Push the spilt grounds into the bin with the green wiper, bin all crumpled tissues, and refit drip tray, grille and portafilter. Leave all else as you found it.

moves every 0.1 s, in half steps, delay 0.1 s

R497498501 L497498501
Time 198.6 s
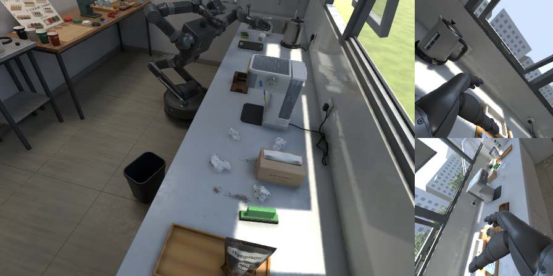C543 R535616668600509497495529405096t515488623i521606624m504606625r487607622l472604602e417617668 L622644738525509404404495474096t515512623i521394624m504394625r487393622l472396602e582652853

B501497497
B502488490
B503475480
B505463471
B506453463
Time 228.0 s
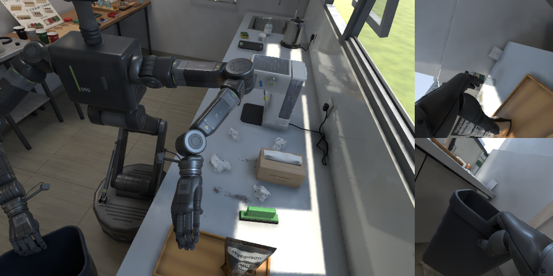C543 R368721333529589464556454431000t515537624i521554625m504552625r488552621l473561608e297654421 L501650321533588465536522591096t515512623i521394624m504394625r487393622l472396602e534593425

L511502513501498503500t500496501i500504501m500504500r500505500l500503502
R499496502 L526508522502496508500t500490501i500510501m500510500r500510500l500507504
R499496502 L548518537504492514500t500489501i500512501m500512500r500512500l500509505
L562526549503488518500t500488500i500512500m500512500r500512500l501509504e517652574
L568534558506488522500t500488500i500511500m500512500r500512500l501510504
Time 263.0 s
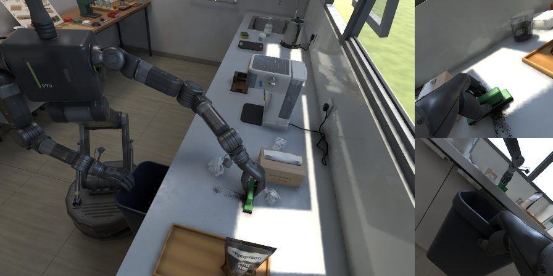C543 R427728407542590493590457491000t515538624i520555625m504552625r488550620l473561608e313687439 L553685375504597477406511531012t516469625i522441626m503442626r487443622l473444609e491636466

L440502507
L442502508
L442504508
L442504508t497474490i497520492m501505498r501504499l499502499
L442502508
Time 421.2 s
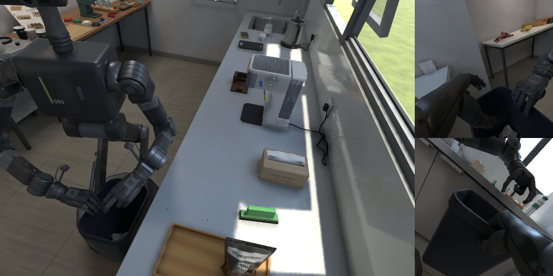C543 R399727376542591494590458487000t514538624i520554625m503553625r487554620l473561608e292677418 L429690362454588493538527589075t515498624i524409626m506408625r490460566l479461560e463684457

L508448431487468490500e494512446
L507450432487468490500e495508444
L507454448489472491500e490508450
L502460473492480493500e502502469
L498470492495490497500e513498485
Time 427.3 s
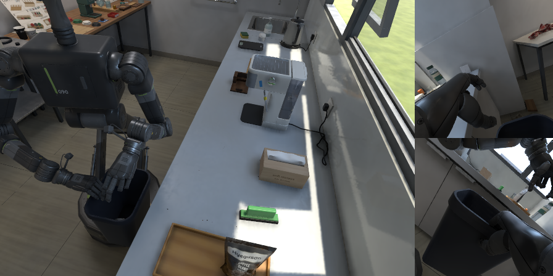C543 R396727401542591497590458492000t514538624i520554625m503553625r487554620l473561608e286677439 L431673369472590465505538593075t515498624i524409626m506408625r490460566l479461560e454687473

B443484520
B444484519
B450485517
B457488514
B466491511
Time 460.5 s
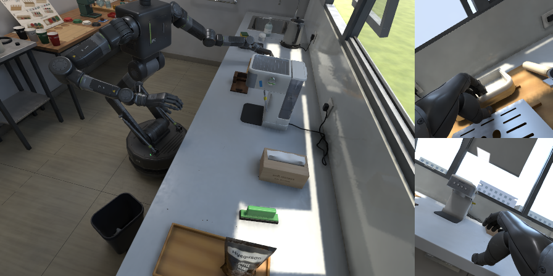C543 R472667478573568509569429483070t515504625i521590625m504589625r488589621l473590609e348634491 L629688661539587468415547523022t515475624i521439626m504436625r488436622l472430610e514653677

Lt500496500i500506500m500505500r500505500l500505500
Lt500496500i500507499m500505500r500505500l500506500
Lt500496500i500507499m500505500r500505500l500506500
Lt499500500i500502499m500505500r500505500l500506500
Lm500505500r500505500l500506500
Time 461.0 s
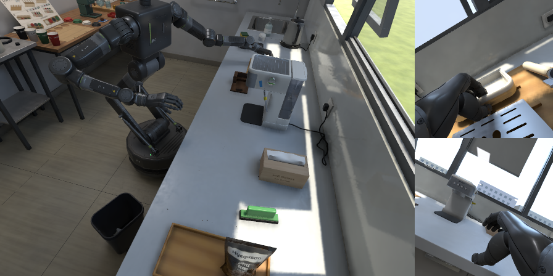C543 R472667478573568509568429483070t515504625i521590625m504589625r488589621l473590609e348634491 L629688661539587469415547523013t515472625i521444626m504444625r488444622l472439610e514653677

Lm500505500r500505500l500506500
Lt500493499i500504499m500501499r500505500l500508500
Lt502478493i499511496m500503497
Lt504465486i499517493m500506496r501505498l501503499
L500496500t504463483i498520491m501508496r501506497l502503499
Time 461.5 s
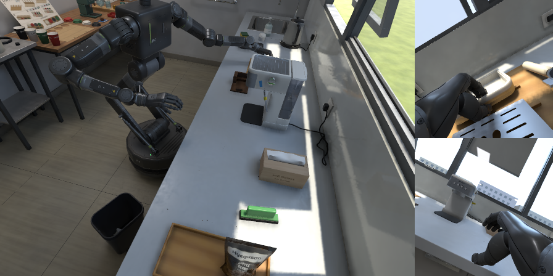C543 R472667478573568509568429483070t515504625i521590625m504589625r488589621l473590609e348634491 L629688661539587469415547523009t516470624i521445625m504447624r487449622l472447610e514653677

L500490500i498521490m501509496
L500482500t502465484i496522490l500501499
L500474500l500501500
L500466500i498523489r500503499l500501500
L500454500
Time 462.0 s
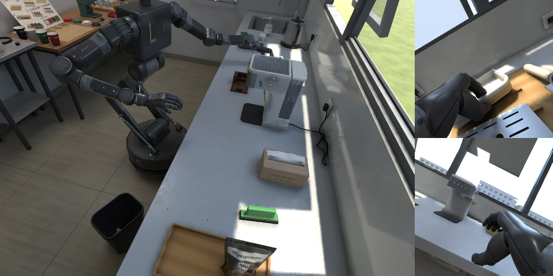C543 R472667478573568509569429483070t515504625i521590625m504589625r488589621l473590609e348634491 L629683661539587469415547523007t517468624i521445626m505448624r488451621l473449609e514652679

L498446499
L498442499
L500444500
L500454500t500466484r501504498l500502499
L499470497
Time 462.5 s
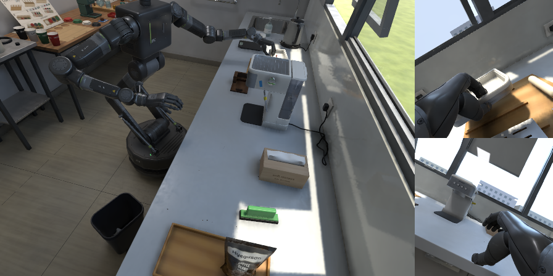C543 R472667478573568509569429483070t515504625i521590625m504589625r488589621l473590609e348634491 L629669661539587469415547523007t517468624i522445626m505448624r487451621l473449609e514649683

L500484500
hold
hold
hold
L490494485501500498500m500507497l502500500
L480492470503500499500
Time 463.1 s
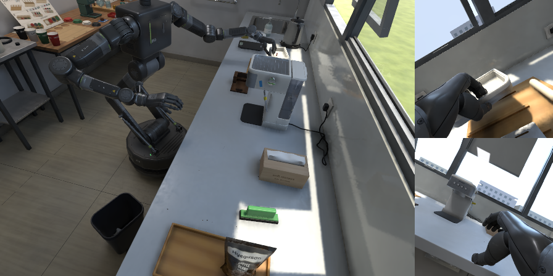C543 R473667478573568509569429483070t515504625i521590625m504589625r488589621l473590609e348634491 L629668661539587469415547523007t517468624i522445626m505448624r488451621l473450609e513649684

L463488451505502499500
L450482434509502496500
L444480421509502496500t499466485
L441478415509504496500
L439480414511504497500
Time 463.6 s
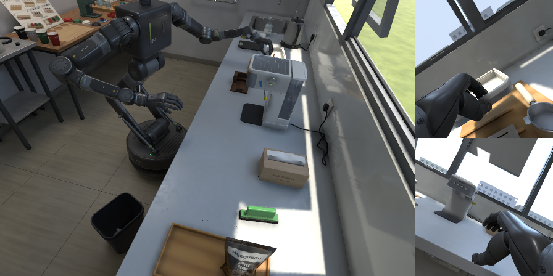C543 R472667478573568509569429483070t515504625i521590625m504589625r488589621l473590609e348634491 L617664644541588474416547527007t517468624i522445626m504448625r488451621l474450609e506655687

L439480414510504499500
L441478415510504499500
L441480415511504497500
L441480415511504497500
L441480415509504496500
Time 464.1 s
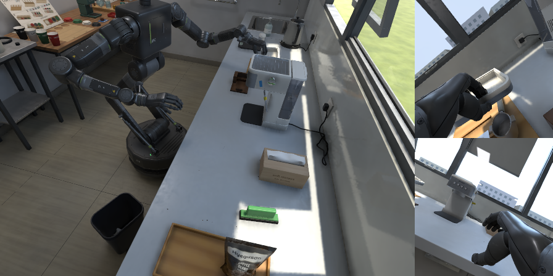C543 R472667478573568509569429483070t515504625i521590625m504589625r488589621l473590609e348634491 L602660624542589481418546534007t517469624i522445626m504448625r488451621l474450609e504660683

L441478415509502496500
L440480417510502499500t498465484m500506497l500500499
L440480417510504499500
L441480415511504497500
L441480415511504497500
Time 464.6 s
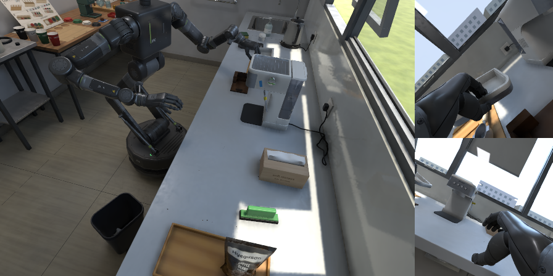C543 R472668478573568509568429483070t515504625i521590625m504589625r488589621l473590609e348634491 L583654598544589489420544541007t516469624i522445626m504448625r487451621l473449608e508665667

L440480417511504497500
L440480417510504499500
L440484417508504498500
L441496418503504499500
L445510422498502503500
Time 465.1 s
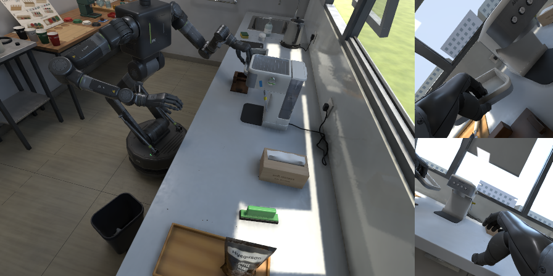C543 R472668478573568509568429483070t515504625i521590625m504589625r488589621l473590609e348634491 L567650575546589496423542548007t516469624i522446626m504448625r487450621l473449608e510666646

L446526425492502507500
L449536429484502507500
L449544429482502508500e464524466
L450546427483502509500e484508479
L450546427483502509500i497523489l501500500e504494489
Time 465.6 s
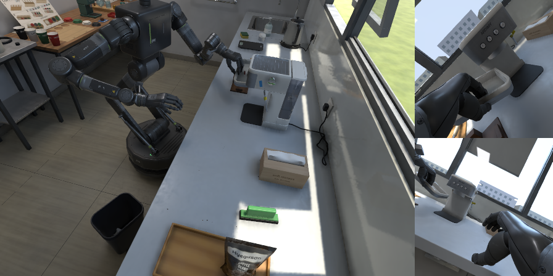C543 R472668478573568509568429483070t515504625i521590625m504589625r488589621l473590609e348634491 L552659553540591486421542544007t516469624i522446626m504448625r487450621l473449608e503671635

L449546429482502508500e509490489
L450544430482502508500e492502477
L450544427483502509500e470514464
L451544433483502509500e460520461
L456538440484502507500e462518466
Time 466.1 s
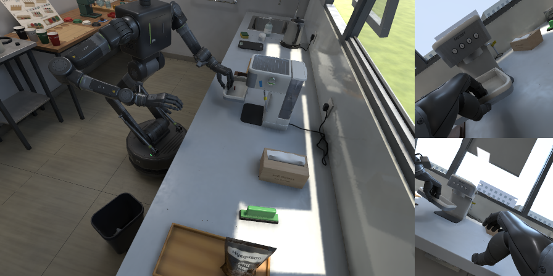C543 R472668478573568509568429483070t515504625i521590625m504589625r488589621l473590609e348634491 L537672532532590471418541539007t515469624i522446626m504448625r487450622l474448609e499672628

L466530455487502506500e469512473
L479516472491500504500e480506482
L491508488t499465484l499500500
hold
hold
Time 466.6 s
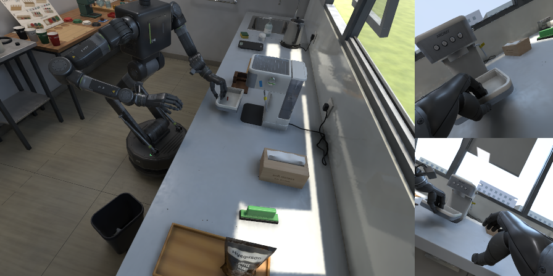C543 R472668478573568509568429483070t515504625i521590625m504589625r488589621l473590609e348634491 L531678523528589463416541536007t515469624i522446626m504448625r487450622l473448609e494674624

hold
hold
Lm501505497l501501500
L502496504
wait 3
L507506500
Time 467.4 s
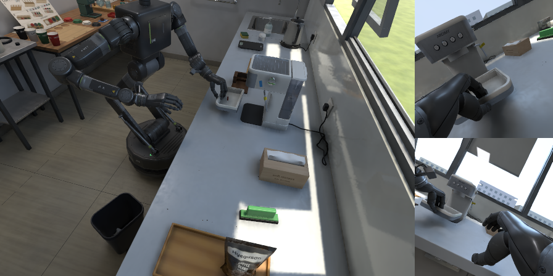C543 R472668478573568509568429483070t515504625i521590625m504589625r488589621l473590609e348634491 L531678523528589463416541536007t515469624i522446626m505448624r487450622l473448609e494674624

L517514498501498503500
L533524496500494504500
L543530490500492504500
L548528489500492504500
L551522488500494504500
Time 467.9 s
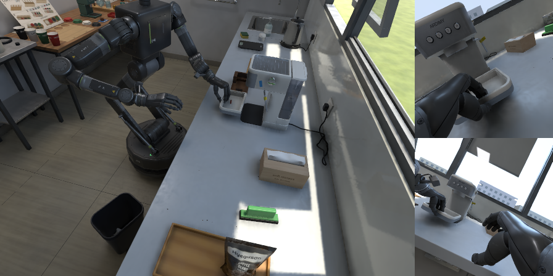C543 R472668478573568509568429483070t515504625i521590625m504589625r488589621l473590609e348634491 L538684521526590465413538533007t515469624i522446626m505448624r487450622l473448609e495673622

L553512489
L553506492i497523488m500505498r501506497l501502499
L553504489
L550504490e522476485
L544502491
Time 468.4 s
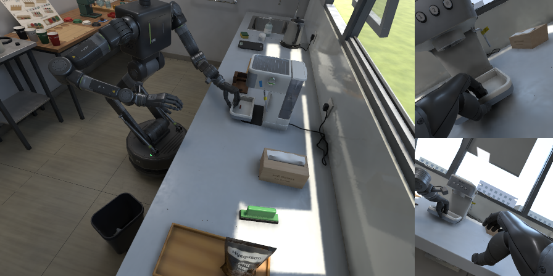C543 R472668478573568509569429483070t515504625i521590625m504589625r488589621l473590609e348634491 L553688518525590466412536531007t515469624i522446626m505448625r487450621l473448609e500667617

L539502492l500501500
L531502495
L524502495
L517502498
L510498499
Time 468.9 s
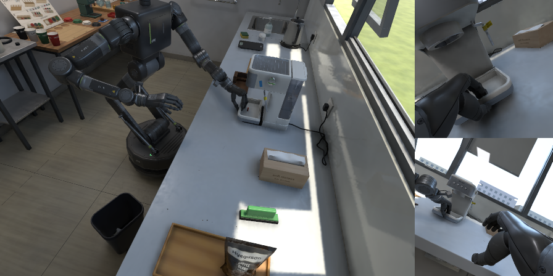C543 R472668478573568509568429483070t515504625i521590625m504589625r488589621l473590609e348634491 L562689515525590465412536531007t515469624i522446626m505448625r487450621l473448609e502664615

L506498501
hold
hold
hold
L501498503
L503498502
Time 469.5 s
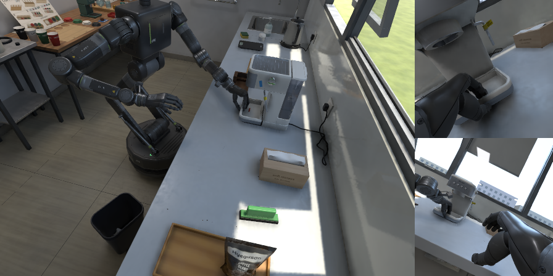C543 R472668478573568509568429483070t515504625i521590625m504589625r488589621l473590609e348634491 L563690515526590465412537531007t515469624i522446626m505448625r487450621l473448609e503663614

L509498501
L510496499
L507496500501498498500
L507496500i497524488m500504499l501501499
L507496500
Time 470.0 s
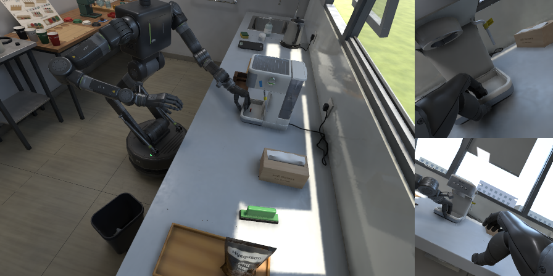C543 R472668478573568509568429483070t515504625i521590625m504589625r488589621l473590609e348634491 L565690515526590466412537530007t515470624i522447625m505448625r487451621l473448609e503662613

L499498502
L499498502
hold
hold
hold
hold
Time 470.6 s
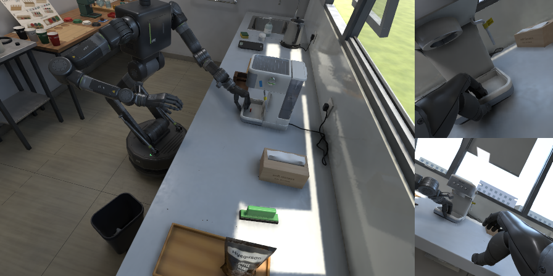C543 R472668478573568509568429483070t515504625i521590625m504589625r488589621l473590609e348634491 L565690515526590466412537530007t515470624i521447626m504448625r487451621l473448608e503662613

Lt499472490i498517492m500503499r501504498l501500500
Lt500490498i499506498m500501500r500501499l501500500
Lt500501500i500499500m500499500r500499500l500499500
Lm500498500
Lt500501499i500498499m500498499r500498500l499498500
Lt499501500i500498500m500497500r500497500l500497500
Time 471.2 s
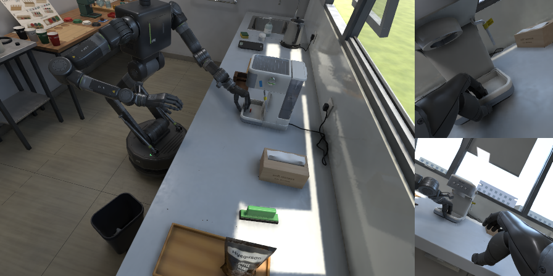C543 R472668478573568509568429483070t515504625i521590625m504589625r488589621l473590609e348634491 L565690514526590466412537530012t515473625i522445626m504447625r487449622l473447608e503662613

L501498503499500502500t499504499i500493499m500493500r500493500l500494500
Lt500508500i500487500m500487501r500487500l500487501
Lt500511500i499483500m500482500r500483500l498482501
Lt500507500r501487500l499485501
Lt500502500r501489500l500490500
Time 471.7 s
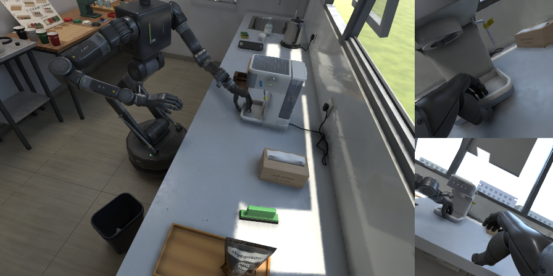C543 R472668478573568509568429483070t515504625i521590625m504589625r488589621l473590609e348634491 L565689515526590466412537530039t515482624i521428626m504429625r487432621l472429610e503662613

Lt500498500m500496500r500493500l501494500
Lm500497500
Lm499497501
Lm499497501
hold
Lm500497501
hold
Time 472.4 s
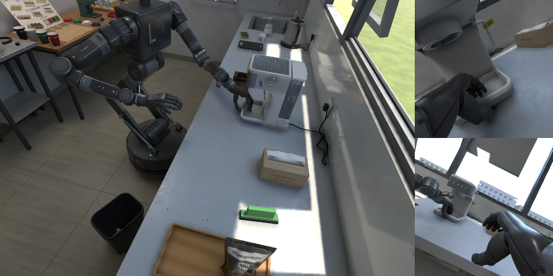C543 R472668478573568509568429483070t515504625i521590625m504589625r488589621l473590609e348634491 L565689515526590466412537530039t515481624i521426626m504426625r487425621l473423610e503662613

Lm500496501
L501496503
L501490503
L502480501
L499468502m500498500
L490458506m500501500
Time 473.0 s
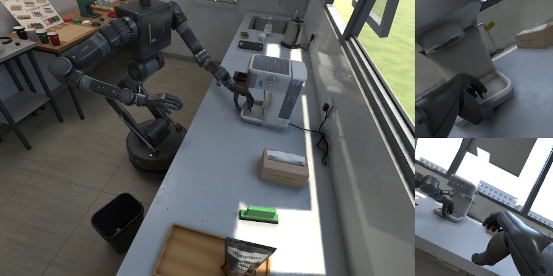C543 R472668478573568509568429483070t515504625i521590625m504589625r488589621l473590609e348634491 L565685515526590466412537530041t515481624i521426626m504423626r487425621l473423610e504662613

L479452513m500502499
L468450519m500503499
L465452521
L468462519m500501500
L479476513
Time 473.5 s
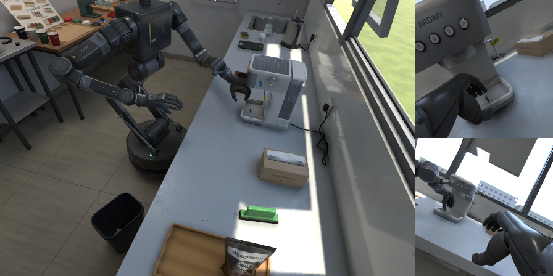C543 R472668478573568509568429483070t515504625i521590625m504589625r488589621l473590609e348634491 L558674518526590466412537530040t515481624i521426626m504426625r487425621l473423610e504663616

L492488507
hold
L501498503
hold
L500498504t500503500i500497500m500497500r500498500l500498500
L504496516t500508500i500492500m500492500r500492500l500493500e508500514
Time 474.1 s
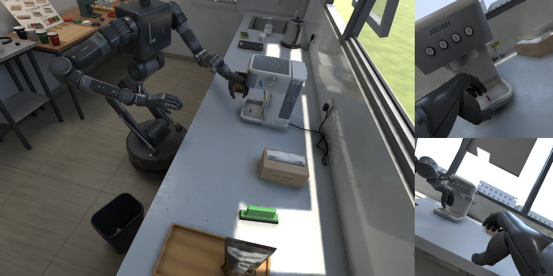C543 R472668478573568509568429483070t515504625i521590625m504589625r488589621l473590609e348634491 L556672520526590466412537530041t515481624i521425626m504425625r487424621l473423610e504664617

L510496536498498503500t500514500i500487500m500487500r500487500l500487499e512504528
L514492564496496507500t500517500i500483500m500483500r500484500l500485497e513510549
L519490587495494509500t500518500i500482500m500482500r501484500l500485495e526504575
L521490600494492510500t500518499i500483499m500482500r501485500l500486494e520506581
L522490605494492510500t500514499i500488499m500486500r500486500l500489495e506514577
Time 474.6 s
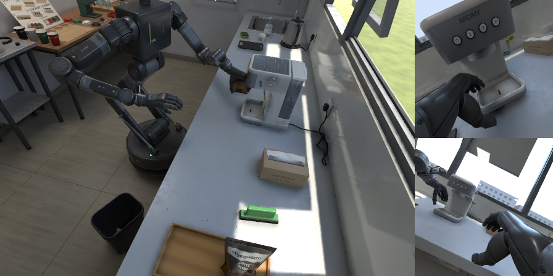C543 R472668478573568509568429483070t515504625i521590625m504589625r488589621l473590609e348634491 L560670538522590464409532525088t515505625i521401626m504402626r488403622l472402605e508666633

L522490605496494511500i500493499e501512579
L522488605496494511500l500498499e502504580
L523488608493492512500e500500583
L524490606493492512500e496496583
L524490606496492511500e494492582
